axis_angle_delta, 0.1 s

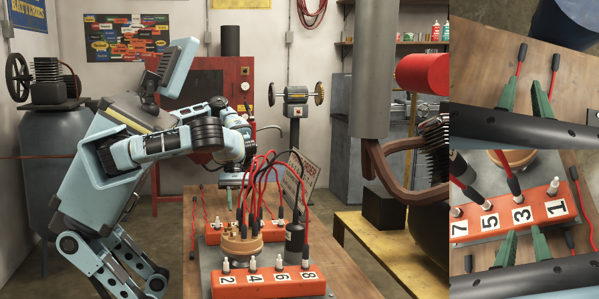R 458 -187 902, 8 -59 -80, -99 -16 2, 25. L 474 289 865, -8 58 -81, 98 18 3, 24. Base. Camera 507 -1519 1407, -6 97 -22, 100 6 -1

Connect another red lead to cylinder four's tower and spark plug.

right position: 3.0 4.2 -2.4; rotation: -0.97 -0.25 0.00 4.0
left position: -0.8 1.2 -0.7; rotation: 0.93 0.34 -0.12 4.3
base: 0.0 0.0 0.0
